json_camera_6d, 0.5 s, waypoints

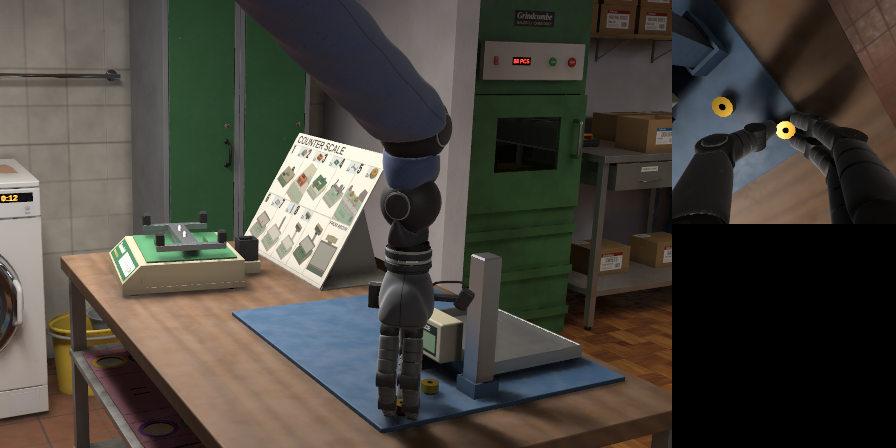R 89 229 1142, -2 98 21, -22 20 -95, 16, tips 0 -21 177, 15 17 178, -15 18 178. Base. Camera 493, 3 -98 -21
{"arm": {"position": [0.089, 0.229, 1.142], "rotation": [0.974, 0.066, -0.216, -0.225, 0.202, -0.953], "gripper": 0.016, "thumb": [0.000, -0.021, 0.177], "index": [0.015, 0.017, 0.178], "middle": [-0.015, 0.018, 0.178]}, "base": [0.000, 0.000, 0.000]}

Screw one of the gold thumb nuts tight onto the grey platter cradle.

{"arm": {"position": [0.089, 0.200, 1.137], "rotation": [0.976, 0.066, -0.207, -0.216, 0.202, -0.955], "gripper": 0.000, "thumb": [0.000, -0.003, 0.170], "index": [0.015, 0.003, 0.174], "middle": [-0.015, 0.005, 0.174]}, "base": [0.000, 0.000, 0.000]}
